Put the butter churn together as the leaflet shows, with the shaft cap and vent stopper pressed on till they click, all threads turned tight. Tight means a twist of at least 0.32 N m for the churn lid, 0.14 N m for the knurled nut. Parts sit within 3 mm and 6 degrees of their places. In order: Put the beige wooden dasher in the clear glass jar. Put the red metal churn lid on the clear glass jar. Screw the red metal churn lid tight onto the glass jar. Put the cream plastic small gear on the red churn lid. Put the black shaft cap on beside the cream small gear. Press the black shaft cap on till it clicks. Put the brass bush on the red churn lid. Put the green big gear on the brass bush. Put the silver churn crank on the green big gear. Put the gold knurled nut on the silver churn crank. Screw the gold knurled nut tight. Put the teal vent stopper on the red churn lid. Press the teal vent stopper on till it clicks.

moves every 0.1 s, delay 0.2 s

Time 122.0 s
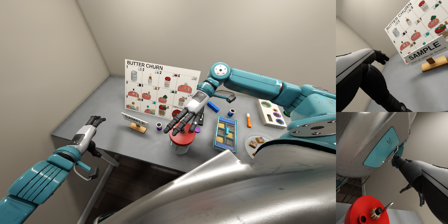C551 R515592303467588466439453436030t556604574i527644597m504654602e606563307 L431607303498591541506541409096t516525616i521381616m504381617e391590203 E473551

R490537489e492517498
R492537491e493516497
R495535495500500500500e494515496
R498531497e495513496
R499526499
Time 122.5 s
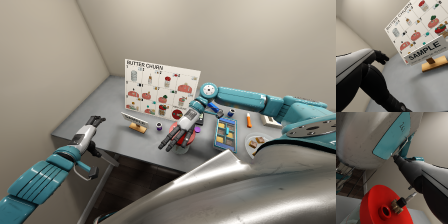C551 R510611298468588466439453436030t556604574i527644597m504654602e603572306 L431607303498591541506541409096t516525616i521381616m504381617e391590203 E473551

R500519500
R500514500
R500511500
R501512500
R501514500
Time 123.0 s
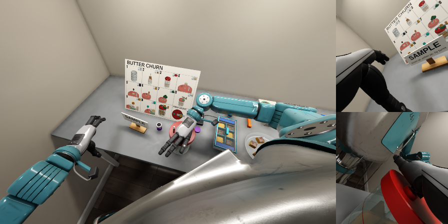C551 R510620299467588467439453436030t556604574i527644597m504654602e601576305 L431607303498591541506541409096t516525616i521381616m504381617e391590203 E473551

R501514499
R501514499
hold
hold
R501511499
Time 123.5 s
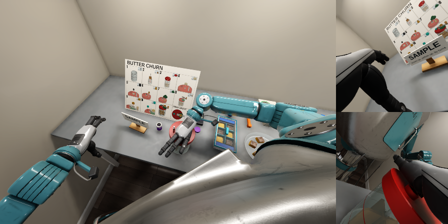C551 R510620299468590470439456434030t556604574i527644597m504654602e601576305 L431607303498591541506541409096t516525616i521381616m504381617e391590203 E473551

R501507498
R500498498
R500486499
R500472500
R502462502
R505459505
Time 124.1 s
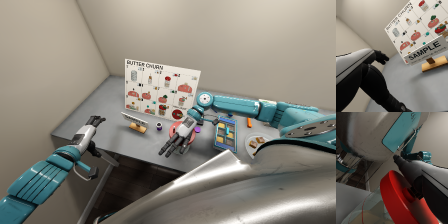C551 R510616298468589467439454435030t556604574i527644597m504654602e602573305 L431607302498591541506541409096t516525616i521381616m504381617e391590203 E473551

R508459509
R511461511e507478505
R511464511e507479504
R509473508
R505483506
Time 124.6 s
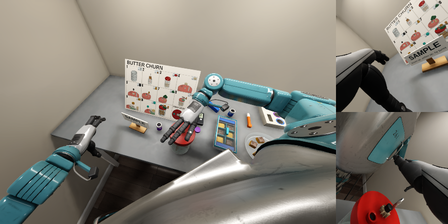C551 R514595302468588466439453436030t556604574i527644597m504654602e606563308 L431607303498591541506541409096t516525616i521381616m504381617e391590203 E473551

R502492503
R501498501
hold
hold
hold
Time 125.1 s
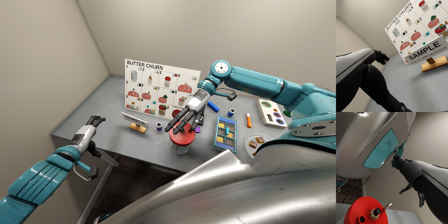C551 R516588304468588466439453436030t556604574i527644597m504654602e607561308 L431607303498591541506541409096t516525616i521381616m504381617e391590203 E473551

Rt510493504i499495505m500497503
Rt522468521i499484516m501487512
Rt514438539i498472523m502470520
Rt480414545i498471520m502464519
Rt442413531i498477513m501467512
Rt446441512m500481504
Rt466469499m500491501
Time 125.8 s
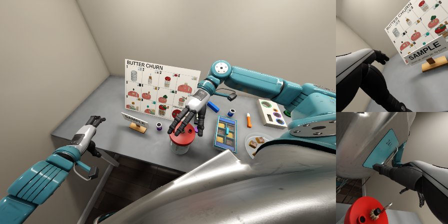C551 R516588304468588466439453436069t563532619i524613621m506620623e607561308 L431607303498591541506541409096t516525616i521381616m504381617e391590203 E473551

Rt487489497
R499500501t495502500i500494501m500496500
R497500503500503500500t497510501i500489501m500491500
R495500506500506500500t499510501i500486501m500488500
R490500511500512500500t500512500i500488500m500488500
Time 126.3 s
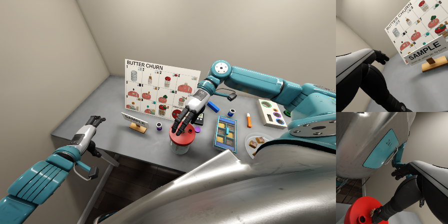C551 R516588305467588466439453436096t516491624i524602625m506604625e607561308 L431607303498591541506541409096t516525616i521381616m504381617e391590203 E473551

R485501516500517500500t500511500i500488500m500488500
R482501519500522500500t500511500i500489500m500488500
R479501522500525499500t500512500i500488500m500488500
R478501524500527499500t500511500i500488500m500488500
R477501524500527500500t500510500i500488500m500488500
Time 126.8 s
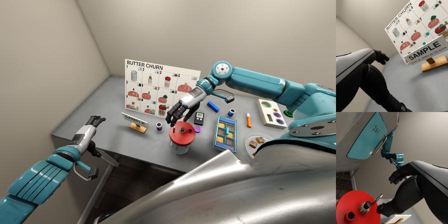C551 R508589313460589477423453457060t515509625i524582625m506585625e609559307 L431607303498591541506541409096t516525616i521381616m504381617e391590203 E473551

R477501524501527500500t500509500i500495500m500489500
R477500523501526499500t500508500i500496500m500495500
R477500522500525500500t500503500m500496500
R477500521500524500500m500499500
R477500521501525500500t500504499i500496499m500496499
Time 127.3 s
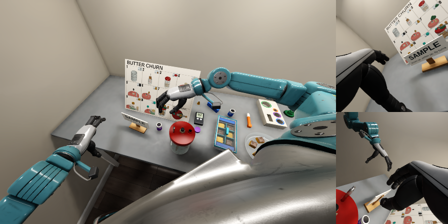C551 R496589326455589498411455498032t515523625i524570626m506570625e606560309 L431607303498591541506541409096t516525616i521381616m504381617e391590203 E473551

R476500522501526500500t500502500i500499500m500499500
R475500524500527500500
R475500526500528499500
R478500524501526499500i500501500
R481500520501523500500
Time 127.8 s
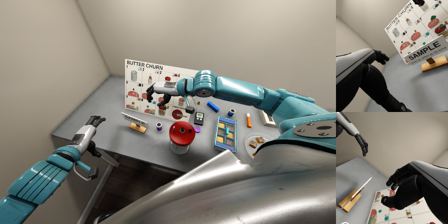C551 R483589339459590518419456539027t515525625i524568625m506568625e590576313 L431607303498591541506541409096t516525616i521381616m504381617e391590203 E473551

R486500514501517500500
R491500509500511499500
R495500505500506499500
hold
hold
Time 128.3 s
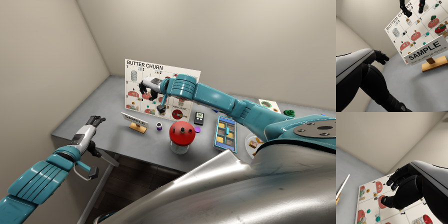C551 R476589348468590530435456562028t515525625i524568625m506568625e575585315 L431607303498591541506541409096t516525616i521381616m504381617e392590203 E473551

hold
B498498497
B492490485
B483479467
B474470452
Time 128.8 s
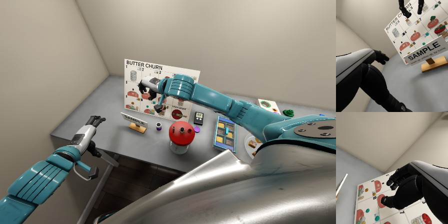C551 R476590347469590530435456562028t515525625i524568625m506568625e576585315 L431607303498591541506541409096t516525616i521381616m504381617e393590203 E473551

R505500500 B470466445
B471467447
B476473456
B485482472
hold
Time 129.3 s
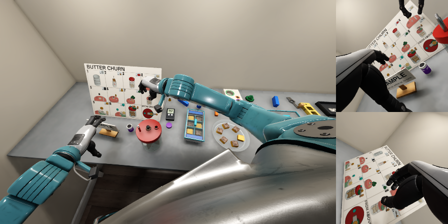C551 R475590348468590530435456562028t515525625i524568625m506568625e574585315 L431607303497591541506541409096t516525616i521381616m504381617e391590203 E473551

hold
hold
hold
hold
hold
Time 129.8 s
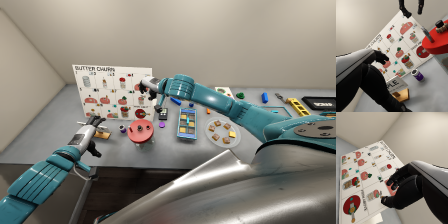C551 R476590348468590530435456562028t515525625i524568625m506568625e575585315 L431607303498591541506541409096t516525616i521381616m504381617e392590203 E473551

hold
hold
hold
hold
R500494500
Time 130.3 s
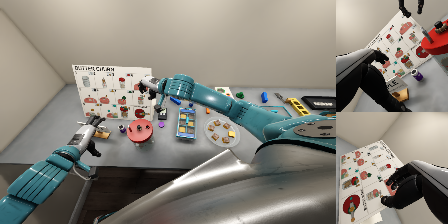C551 R475590348468590530435456562028t515525625i524568625m506568625e574585315 L431607303498591541506541409096t516525616i521381616m504381617e391590203 E473551

R500487500
R500475500
R500464500
R500455500
R499449500
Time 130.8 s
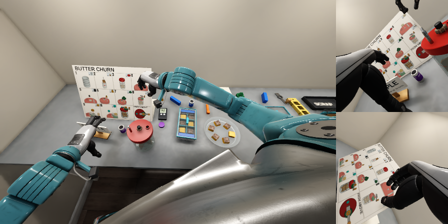C551 R476579348468590530435456562028t515525625i524568625m506568625e572581319 L431607303498591541506541409096t516525616i521381616m504381617e391590203 E473551

R500446500
R501447502
R502454507499501499500
R505462515499501498500
R509474527498502497500
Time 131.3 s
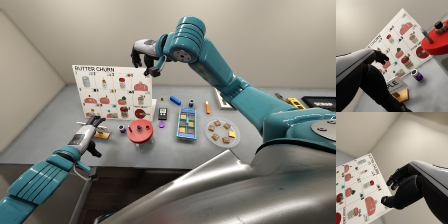C551 R476552349469590530435457563028t515525625i524568625m506568625e562567329 L431607303498591541506541409096t516525616i521381616m504381617e391590203 E473551

R512485537497503497500
R515493545497504496500
R516497550497504495500
R516500551496505495500
R516502550496505495500
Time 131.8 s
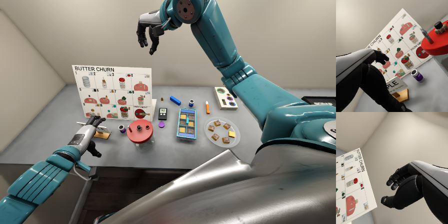C551 R483544369477594526436465568028t515525625i524568625m506568625e562558332 L431607303498591541506541409096t516525616i521381616m504381617e391590203 E473551

R514509543497504495500
R511519534497503495500
R507531522496502496500
R503541512496501497500
R501549506496500497500e507518495
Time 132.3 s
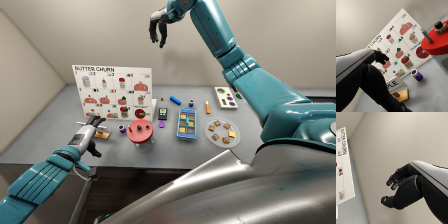C551 R490552389487597519438477575028t515525625i524568625m506568625e561555333 L431607303498591541506541409096t516525616i521381616m504381617e391590203 E473551

R500553502496500497500
R500554501495500497500
R499554501495500497500
R499554500495500496500
R500554500495500496500
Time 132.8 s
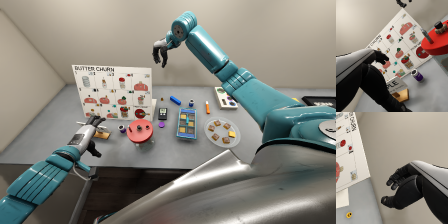C551 R490580391493599511436487576028t515525625i524568625m506568625e563565329 L431607303498591541506541409096t516525616i521381616m504381617e391590203 E473551

R499553501496500497500
R499553501496500498500
R500551500496500498500
R500548500497500498500
R499541500498500498500
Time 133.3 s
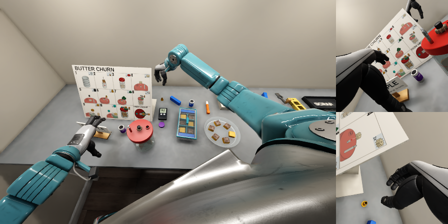C551 R490609390498600502436497577028t515525625i524568625m506568625e561575325 L431607302498591541506541409096t516525616i521381616m504381617e391590203 E473551

R500532500
R500521500
R501512500
R500506500
hold
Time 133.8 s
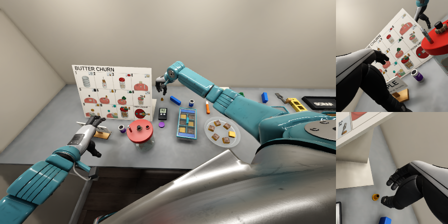C551 R490624390500600500436500577028t515525625i524568625m506568625e558579322 L431607303498591541506541409096t516525616i521381616m504381617e391590203 E473551

hold
hold
R500502500
R500505501499500500500
R499511501
R499515501
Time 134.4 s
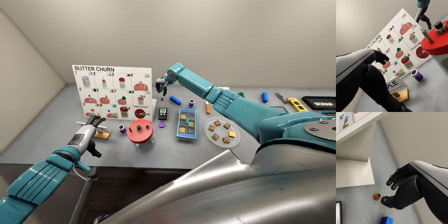C551 R490626391500600500436500577028t515525625i524568625m506568625e558580322 L431607303498591541506541409096t516525616i521381616m504381617e391590203 E473551

R500519500
R500520501
R499518500
R499514500
R500509500
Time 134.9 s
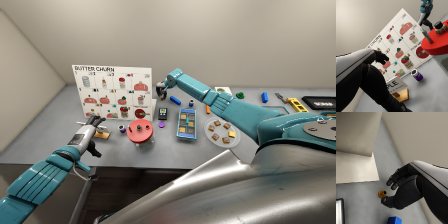C551 R490635391500600499436500577028t515525625i524568625m506568625e555582321 L431607302498591541506541409096t516525616i521381616m504381617e391590203 E473551

R500505500
R500502500
hold
R500500500t500504500i500497500m500497500
Rt500506500i500495500m500495500
Rt500506500i500495500m500495500
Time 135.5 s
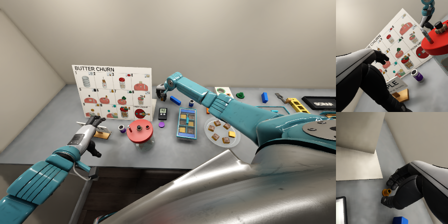C551 R490638391500600500436500577027t515526625i524568625m506567625e554582320 L431607303498591541506541409096t516525616i521381616m504381617e391590203 E473551

Rt500506500i500495500m500495500
Rt500505500i500495500m500495500
Rt500505500i500495500m500495500
Rt500506500i500495500m500495500
Rt500506500i500495500m500495500
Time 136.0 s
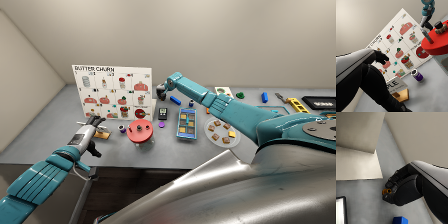C551 R490638391500600500436500577010t515535625i524560626m506559625e554582320 L431607303498591541506541409096t516525616i521381616m504381617e391590203 E473551

Rt500501500i500499500m500495500
Rt500504498i499498499m500499499
Rt501509497i499496498m500498498
Rt501512496i499495498m500498498
Rt501509497
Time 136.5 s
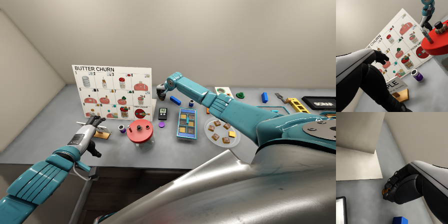C551 R490638391500600500436500577005t515537625i524558626m506556625e554582320 L431607303498591541506541409096t516525616i521381616m504381617e391590203 E473551

hold
hold
Rm500497498
hold
hold
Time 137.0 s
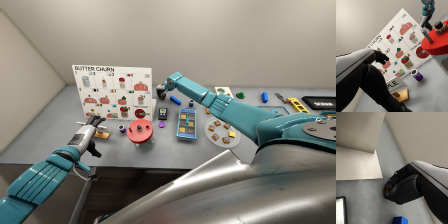C551 R490638391500600500436500577004t515538624i524558626m506556625e554582320 L431607303498591541506541409096t516525616i521381616m504381617e391590203 E473551

R500498500t501509497i499494498
R500495500
R500488500m500496499
R500482500
R501475499e509491505
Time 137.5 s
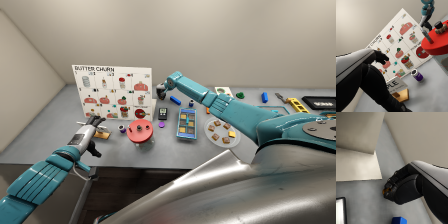C551 R489635391500600500436500577004t515538624i524558626m506556625e555582321 L431607303498591541506541409096t516525616i521381616m504381617e391590203 E473551

R501469496
R500463490501499501500t501510497m500496498
R500460484502498502500i498493498
R501459477503498502500
R501457473503498503500
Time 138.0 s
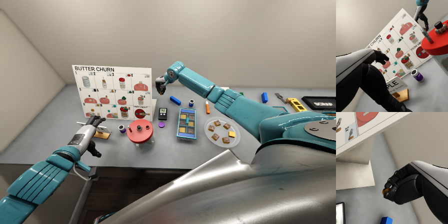C551 R490618387498600502435498576004t515538624i524558626m506556625e562579322 L431607303498591541506541409096t516525616i521381616m504381617e391590203 E473551

R501456470503497503500
R501457469503496503500
R500457469503497503500
R500456470503497503500
R501455470504497504500
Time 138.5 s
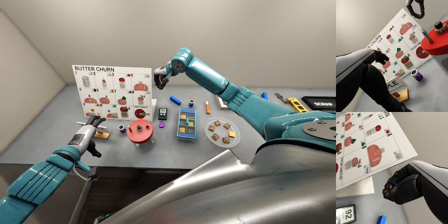C551 R490592370492599509431488572004t515538624i524558626m506556625e572576322 L431607303498591541506541409096t516525616i521381616m504381617e391590203 E473551

R501456469504497504500
R500456469503497503500
R500456470503496503500e500483508
R500456470503496503500
R501456470503497503500
